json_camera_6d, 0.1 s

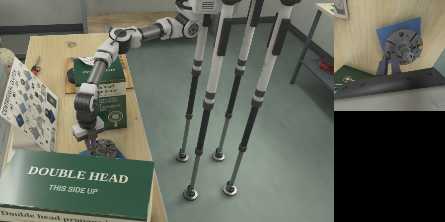R -303 141 1239, -6 76 64, 80 -35 48, 11. Base. Camera 1035, 6 -77 -64
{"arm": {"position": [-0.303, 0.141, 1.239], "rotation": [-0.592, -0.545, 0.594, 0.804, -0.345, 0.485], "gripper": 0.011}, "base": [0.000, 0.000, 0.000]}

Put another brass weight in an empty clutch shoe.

{"arm": {"position": [-0.303, 0.142, 1.240], "rotation": [-0.592, -0.545, 0.594, 0.803, -0.345, 0.485], "gripper": 0.000}, "base": [0.000, 0.000, 0.000]}
